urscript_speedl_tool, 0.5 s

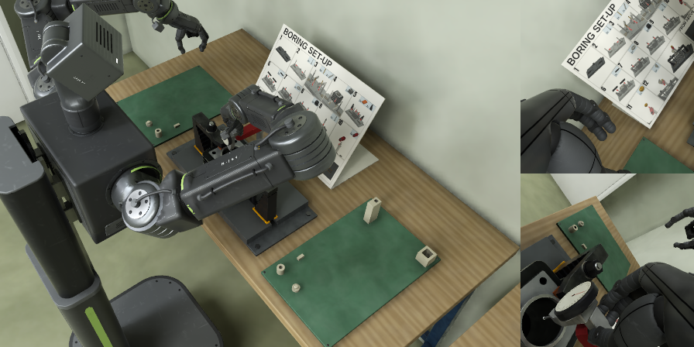R -57 956 967, 20 97 15, -61 0 79, 9, tips 13 28 104, 19 50 105, 5 49 104, -8 36 47, -19 35 43. L -190 902 1238, 0 100 0, -95 0 -30, 39, tips 13 -13 105, 20 -65 105, 6 -65 106, -8 -34 55, -18 -32 50. Base. Camera 1162, 0 76 65, 100 0 0

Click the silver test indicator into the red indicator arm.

speedl(in_tool([-0.004, 0.002, -0.014, 0.00, 0.00, 0.00]), a=5) # right
rq_move(255) # right
set_thumb([0.000, 0.000, 0.000]) # right
set_index([0.000, 0.000, 0.000]) # right
set_middle([0.000, 0.000, 0.000]) # right
set_ring([0.000, 0.000, 0.000]) # right
set_little([0.000, 0.000, 0.000]) # right
speedl(in_tool([0.000, -0.001, 0.000, 0.00, 0.00, 0.00]), a=5) # left
rq_move(129) # left
set_thumb([0.000, 0.000, 0.000]) # left
set_index([0.000, 0.000, 0.000]) # left
set_middle([0.000, 0.000, 0.000]) # left
set_ring([0.000, 0.000, 0.000]) # left
set_little([0.000, 0.000, 0.000]) # left
set_base([0.000, 0.000, 0.000])
